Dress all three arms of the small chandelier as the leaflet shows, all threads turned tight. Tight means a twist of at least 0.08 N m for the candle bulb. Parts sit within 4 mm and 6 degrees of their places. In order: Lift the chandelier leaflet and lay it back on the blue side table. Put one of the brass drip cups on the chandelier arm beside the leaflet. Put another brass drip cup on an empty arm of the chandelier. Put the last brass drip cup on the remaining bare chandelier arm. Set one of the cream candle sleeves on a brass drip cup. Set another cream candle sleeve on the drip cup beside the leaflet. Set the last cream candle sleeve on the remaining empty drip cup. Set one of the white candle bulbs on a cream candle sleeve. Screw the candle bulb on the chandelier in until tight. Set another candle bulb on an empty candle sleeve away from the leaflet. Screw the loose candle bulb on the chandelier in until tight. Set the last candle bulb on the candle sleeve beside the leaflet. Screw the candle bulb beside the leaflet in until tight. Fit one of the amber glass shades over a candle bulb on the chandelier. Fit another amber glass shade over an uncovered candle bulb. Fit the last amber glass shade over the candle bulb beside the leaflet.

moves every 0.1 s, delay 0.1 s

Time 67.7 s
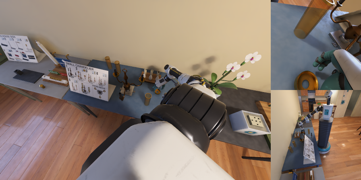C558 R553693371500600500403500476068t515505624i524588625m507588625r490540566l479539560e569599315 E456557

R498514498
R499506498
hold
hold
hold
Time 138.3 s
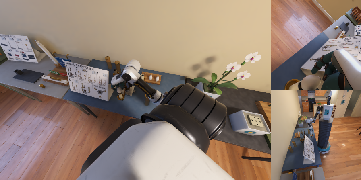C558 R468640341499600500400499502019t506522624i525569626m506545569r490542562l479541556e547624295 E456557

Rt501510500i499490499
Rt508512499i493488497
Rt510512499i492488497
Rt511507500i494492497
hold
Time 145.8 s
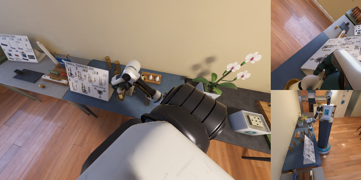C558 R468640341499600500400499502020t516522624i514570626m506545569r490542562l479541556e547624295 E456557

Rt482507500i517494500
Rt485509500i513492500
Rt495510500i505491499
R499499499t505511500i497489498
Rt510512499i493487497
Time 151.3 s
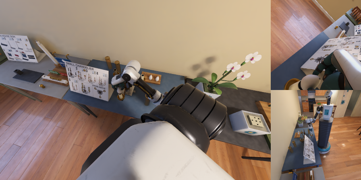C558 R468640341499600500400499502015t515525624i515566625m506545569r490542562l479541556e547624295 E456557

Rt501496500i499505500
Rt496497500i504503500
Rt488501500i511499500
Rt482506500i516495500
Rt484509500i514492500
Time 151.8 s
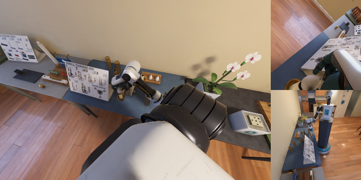C558 R468640341499600500400499502020t508522624i523570626m506545569r490542562l479541556e547624295 E456557

Rt493509500i507491499
Rt503511500i498490499
R499499499t509512499i493488497
Rt512508500
hold
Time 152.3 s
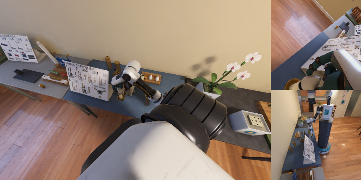C558 R468640341499600500400499502003t499533624i531559625m506545569r490542562l479541556e547624295 E456557

Rt511506499i494492497
Rt512506499i493493497
Rt512507498i492493497
Rt513508497i492492496
Rt513510497i493491496
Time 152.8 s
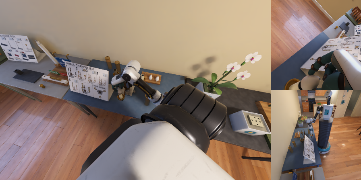C558 R468640341499600500400499502010t505528624i525563626m506545569r490542562l479541556e547624295 E456557

Rt513511496i494490496
Ri496489497
Rt505500500i496502500
Rt503498500i498504500
Rt502496500i499506500
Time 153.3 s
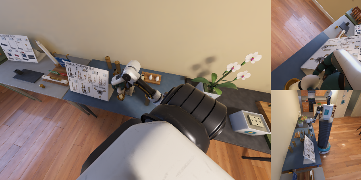C558 R468640341499600500400499502015t515525624i515566625m506545569r490542562l479541556e547624295 E456557

Rt499496500i502504500
Rt491499500i508501500
Rt484504500i515496500
Rt482508500i516492500
Rt489509500i510491500
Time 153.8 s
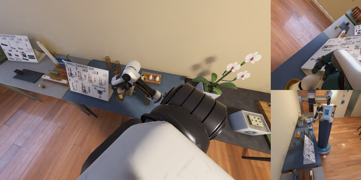C558 R468640341499600500400499502020t507522624i524570626m506545569r490542562l479541556e547624295 E456557

Rt499510500i501490499
Rt507512499i494488497
Rt510512499i492488497
Rt511507500i494492498
Rt511506499i494493497
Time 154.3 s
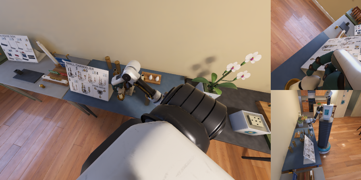C558 R468640341499600500400499502003t499533624i530558625m506545569r490542562l479541556e547624295 E456557

Rt512506499i494493497
R499500499t512507498i493493496
Rt513508497i493492496
Rt513510497i493492496
Rt512511497i493491497
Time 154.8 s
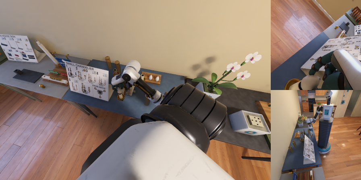C558 R468641341499600500400499502011t505528624i524563625m506545569r490542562l479541556e547624295 E456557

R499499499t511512497
Rt509513496i497489497
Rt504499499i498503500
Rt502496499i498506500
Rt501496500
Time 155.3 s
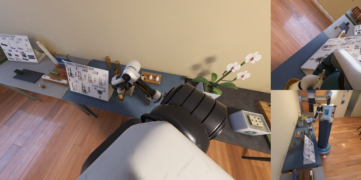C558 R468641341499600500400499502017t515524624i515567625m506545569r490542562l479541556e547624294 E456557

Rt495497500i505503500
Rt487501500i513498500
Rt482507500i517493500
Rt485509500i513492500
Rt495510500i505491499
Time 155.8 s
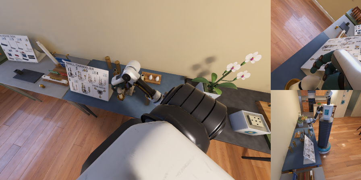C558 R468641341499600500400499502016t500525624i530566626m506545569r490542562l479541556e547624295 E456557

R499499499t505511500i497489498
Rt510513499i493487497
Rt511507500i494491498
Ri494493498
Rt511506499i493493497
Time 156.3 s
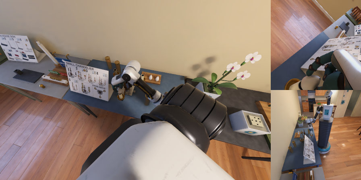C558 R468641341499600500400499502003t499533624i531558625m506545569r490542562l479541556e547624295 E456557

Rt512507498i493493496
Rt513508497i493493496
Rt513509497i492492496
Rt513510497i493491497
Rt512512497i494490497
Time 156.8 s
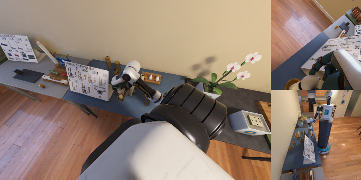C558 R468641341499600500400499502013t508526624i521564625m506545569r490542562l479541556e547624294 E456557

hold
Rt505500500i497502500
Rt503497499i498505500
Rt502496499i499506500
Rt497497500i502504500
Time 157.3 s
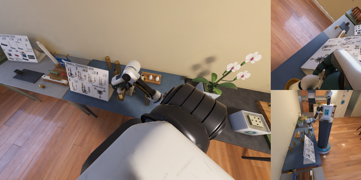C558 R468641341499600500400499502018t516523624i515568625m506545569r490542562l479541556e547624294 E456557

Rt489499500i509500500
Rt483505500i515495500
Rt484509500i516492500
Rt491509500i509492500
Rt501510500i500490499
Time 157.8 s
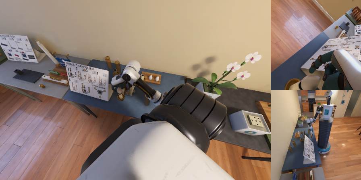C558 R468641341499600500400499502015t500525624i530566626m506545569r490542562l479541556e547624294 E456557

R499499499t508512499i493488497
Rt510512499i492488497
Rt510507500i494492498
Rt511506499i495493497
Rt512506499i494493497
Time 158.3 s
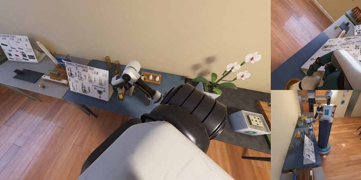C558 R468641341499600500400499502004t500532624i529559626m506545569r490542562l479541556e547624295 E456557

Rt513507498i493493496
Rt513508497i492493496
Rt513510497i492492496
Rt513511497i494490497
R499499499i496489497
